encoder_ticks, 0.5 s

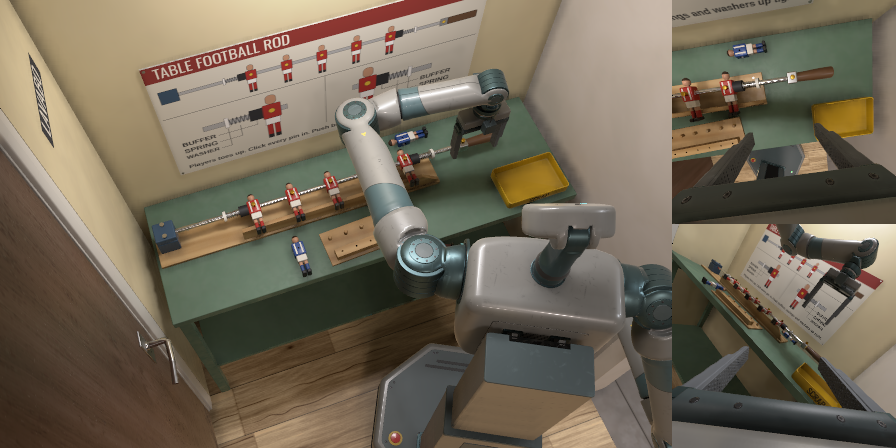R joints -36 25 -5 134 -92 34 -101, 345 -102 113, 60 79 -12, 73 -48 48, 128. L joints 81 30 -78 106 84 -99 103, 573 111 225, 0 0 -100, 47 -89 0, 110. Torso joints 823. Base. Camera -530 317 1791, 46 8 -89, 15 -99 -1
1643,2328,1989,3571,1002,2438,898,128,2969,2387,1158,3253,3009,922,3215,110,823,0,0,2048

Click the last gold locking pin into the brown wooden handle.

done
